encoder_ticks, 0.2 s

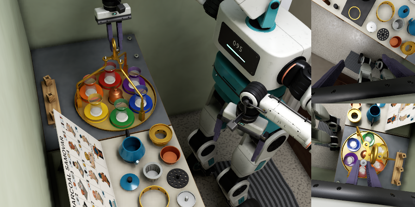R joints 124 73 -114 101 111 -89 -52, 430 -359 273, 5 23 -97, 98 -19 0, 22. L joints 106 66 -87 136 108 -97 97, 300 240 259, 0 0 -100, 43 -90 0, 128. Torso joints 387. Base. Camera 957 722 1352, -36 -53 -76, -86 51 5
3458,2880,753,3198,3315,1039,1458,22,3259,2798,1055,3599,3272,941,3156,128,387,0,0,2048

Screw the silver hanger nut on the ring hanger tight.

3489,2924,747,3289,3248,1073,1837,0,3259,2798,1055,3599,3271,941,3156,128,387,0,0,2048
